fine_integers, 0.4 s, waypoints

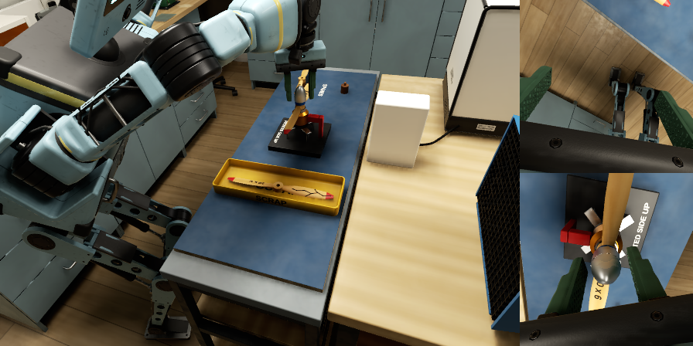R 579 2 150, 0 0 -100, -100 -3 0, 44. L 482 298 273, 0 0 -100, 0 -100 0, 110. Base. Camera 502 -753 577, -4 74 -67, 100 -2 -9
57893,164,14956,22544,-21870,66,4353,48164,29824,27287,-31411,-7,-5,11000,0,0,0

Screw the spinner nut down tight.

57458,-85,19328,22683,-21729,72,8353,48164,29826,27284,-31413,-7,-4,11000,3,3,1
